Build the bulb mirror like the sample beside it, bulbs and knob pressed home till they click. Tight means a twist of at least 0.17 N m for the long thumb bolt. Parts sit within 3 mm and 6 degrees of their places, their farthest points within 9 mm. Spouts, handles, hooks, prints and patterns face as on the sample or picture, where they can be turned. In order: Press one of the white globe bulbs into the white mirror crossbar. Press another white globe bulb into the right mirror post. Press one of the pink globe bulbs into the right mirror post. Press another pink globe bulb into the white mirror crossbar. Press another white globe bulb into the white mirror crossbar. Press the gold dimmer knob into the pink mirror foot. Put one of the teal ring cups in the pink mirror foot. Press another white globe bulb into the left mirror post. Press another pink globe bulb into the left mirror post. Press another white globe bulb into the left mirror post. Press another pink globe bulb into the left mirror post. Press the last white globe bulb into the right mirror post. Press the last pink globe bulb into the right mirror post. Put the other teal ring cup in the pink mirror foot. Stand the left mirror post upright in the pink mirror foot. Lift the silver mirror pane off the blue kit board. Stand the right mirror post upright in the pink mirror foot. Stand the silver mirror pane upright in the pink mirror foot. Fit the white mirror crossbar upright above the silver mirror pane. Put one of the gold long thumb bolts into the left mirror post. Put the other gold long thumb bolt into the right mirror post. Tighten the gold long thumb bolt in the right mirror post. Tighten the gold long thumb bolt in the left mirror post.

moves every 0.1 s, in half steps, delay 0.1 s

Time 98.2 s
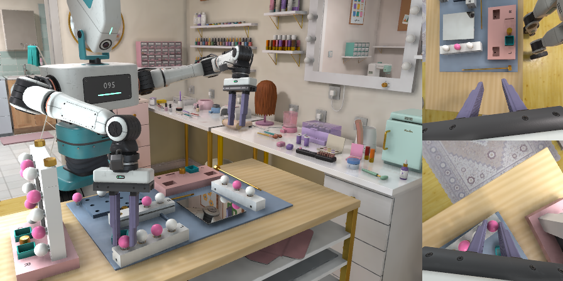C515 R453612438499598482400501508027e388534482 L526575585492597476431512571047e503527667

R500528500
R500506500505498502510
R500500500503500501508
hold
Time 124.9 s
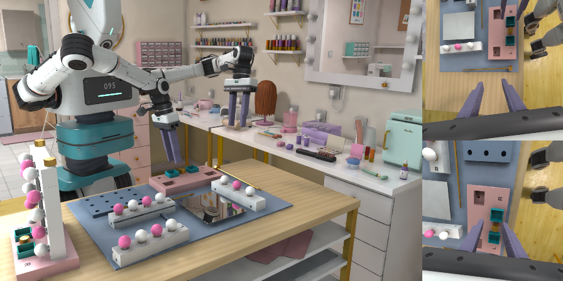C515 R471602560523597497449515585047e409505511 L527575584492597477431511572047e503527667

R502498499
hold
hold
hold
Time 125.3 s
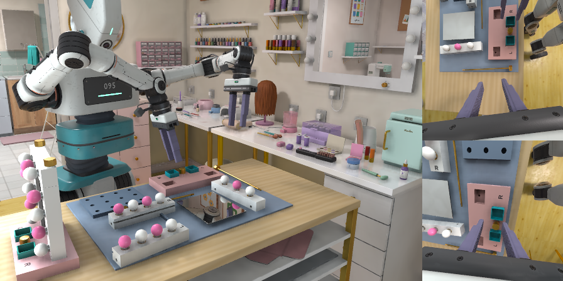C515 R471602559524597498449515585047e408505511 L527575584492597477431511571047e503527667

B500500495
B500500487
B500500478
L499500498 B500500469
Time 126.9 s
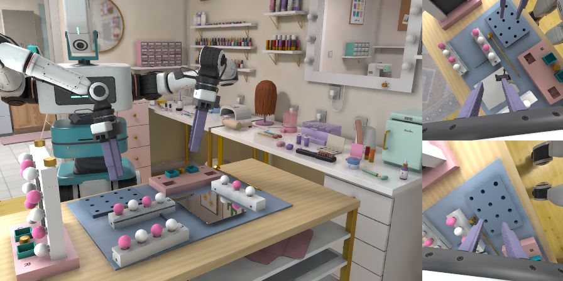C515 R424602514518597484511514598047e345505514 L484576500480597486490512599047e515527580

L500500500 B500500427
B500500431
B500500437
B500500443
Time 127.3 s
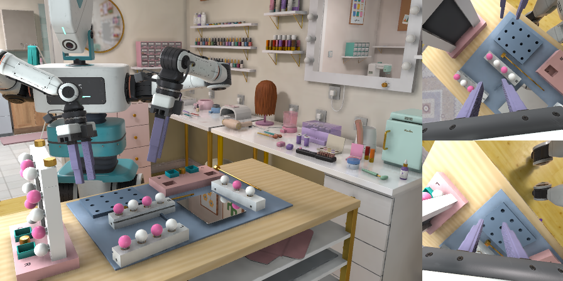C515 R404602507514597480532514594047e326505524 L458576480477597491511512599047e506527552

R503500501 B500500449
B500500456
L503500501 B500500465
B500500474
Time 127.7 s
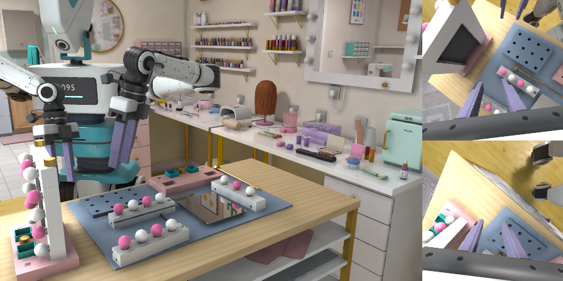C515 R391602506512597478544514589047e317505531 L442576472476597494524512596047e499527538

B500500483
R502500499 L503500501501498502500 B500500492
hold
hold
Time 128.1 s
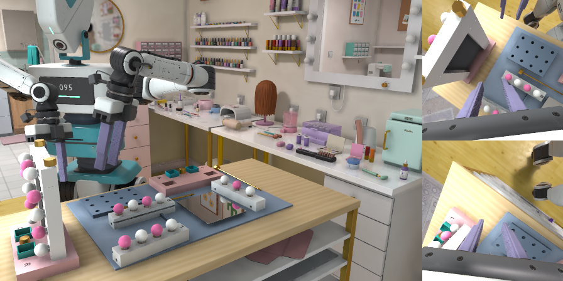C515 R387602505511597478548514587047e313505535 L436576469476597495527511596047e495527532

hold
hold
L513514490502488495512
L530530479506472489500
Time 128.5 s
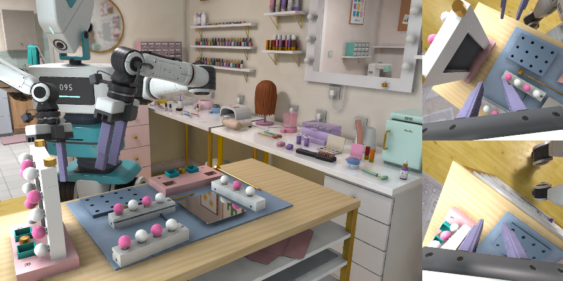C515 R387602505511597478548514587047e313505535 L437576469476597495526511596047e496527532

L544546471509460485500
L553554465509452481500
L557558461510448478500
L557560461512446478500
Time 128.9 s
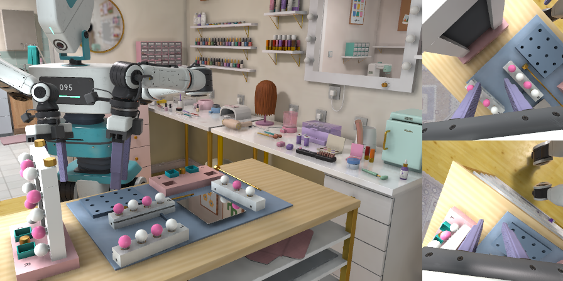C515 R387602505511597478548515587047e313505535 L449588461492600497489502599059e491528527

L558558463510446478500e461502464
L555556466509448479500
L550548469508454482500
L541544474508462484500
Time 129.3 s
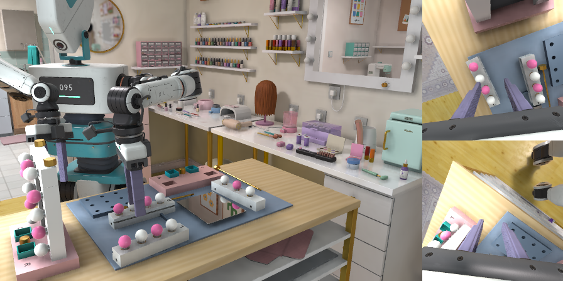C515 R387602505511597478548515587047e313505535 L459599454506600504455499589059e484530522

L532534478505470487500
L524524484504478490500
L514512492502488495500
L504504498499496498500
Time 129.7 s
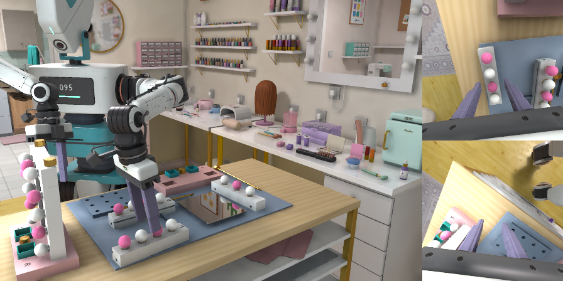C515 R387602505511597478548515587047e313505535 L466606449513598512437499578059e474534515

hold
hold
L501522497
L501544497
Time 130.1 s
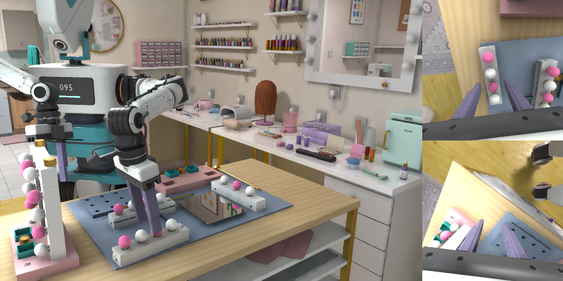C515 R387602505511597478548515587047e313505535 L466607449514598511436500577059e474534515

L499552498
L499550498
L500542500
L500530500
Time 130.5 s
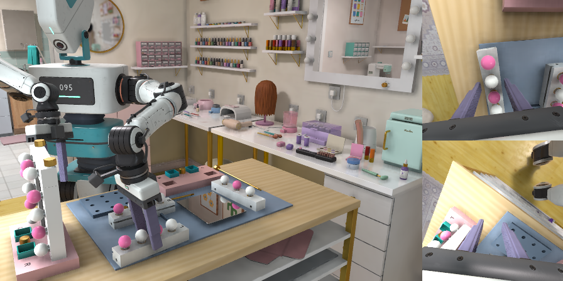C515 R387602505511597478548514587047e313505535 L466618449514598511436500577059e473539514

L500514500
hold
hold
L500500500500500500460
L500500500500500500460
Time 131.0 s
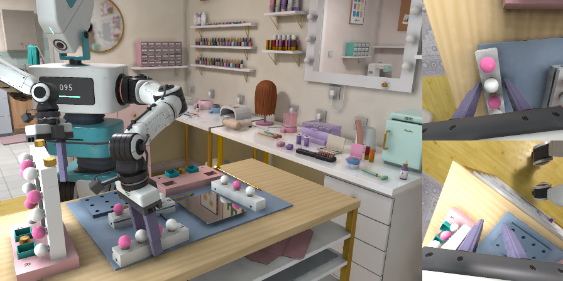C515 R387602505511597478548515587047e313505535 L466621449514598511437500577059e473541514

L500500500500500500460
L500500500500500500460
L500500500500500500490
L500500500500500500490
L500500500500500500490
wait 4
L500474500
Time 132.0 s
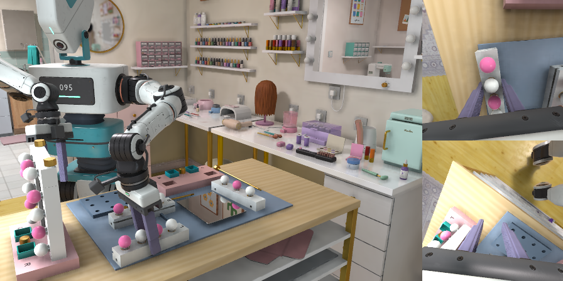C515 R387602505511597478548515587047e313505535 L466621449514598511437500577043e473541514

L500448500e503472501
L500430500e500460500
L498426501
L500436500
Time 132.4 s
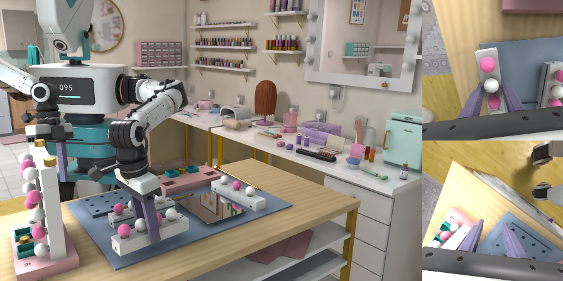C515 R387602505511597478548515587047e313505535 L466609449513599511437500577043e474534515

L500452500
L500474500
L500490500
hold
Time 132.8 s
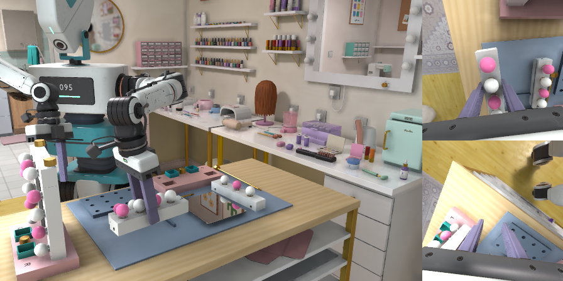C515 R387602505511597478548514587047e313505535 L466601449513598511437500577043e474532515

hold
hold
B500500505
B500500513
B500500523
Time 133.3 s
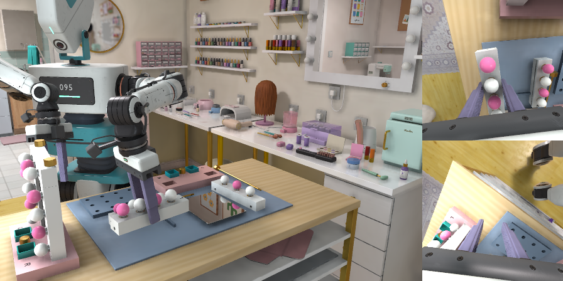C515 R388602505511597478547514587047e314505534 L468601450514598511436500577043e475532516

L503500501 B500500531
R503500501 B500500540
L501500502500498500500 B500500548
B500500555
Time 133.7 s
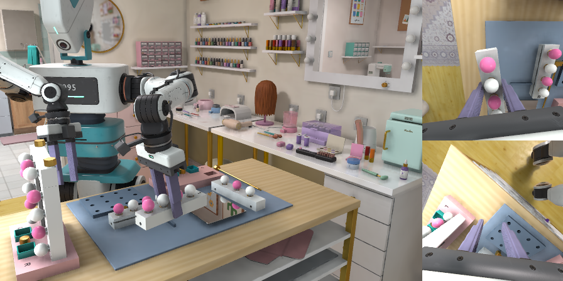C515 R399602506513597479537514592047e324505526 L484601460512598512428500569043e486532529

L503498501 B500500561
B500500566
L501498502 B500500571
B500500574
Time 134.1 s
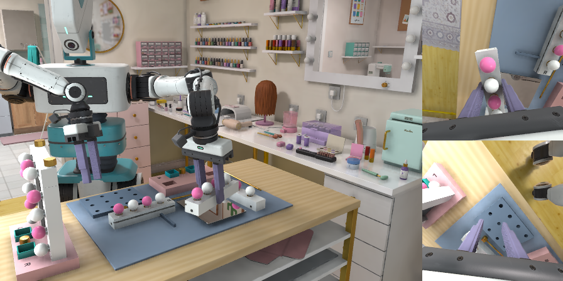C515 R418602512517597482518514597047e341505516 L511601483509598515415500553043e499532552

B500500577
B500500579
B500500579
B500500578
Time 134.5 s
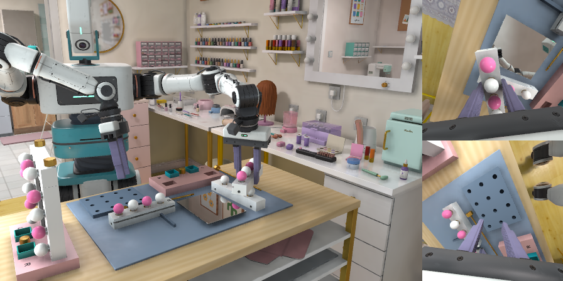C515 R440602523520597487494514599047e364505509 L537601518506599516405500531043e509532582

B500500576
B500500573
B500500569
B500500564
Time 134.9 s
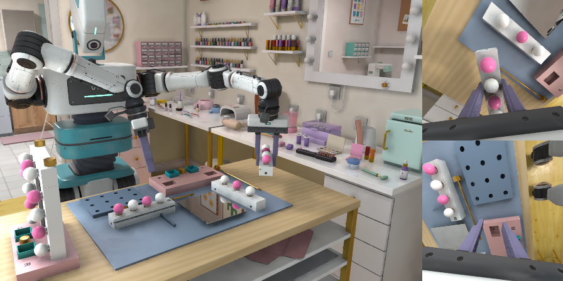C515 R456602537523597491474514596047e382505507 L551601552502599517401500511043e511532605

B500500559
B500500552
L499498498 B500500544
B500500536
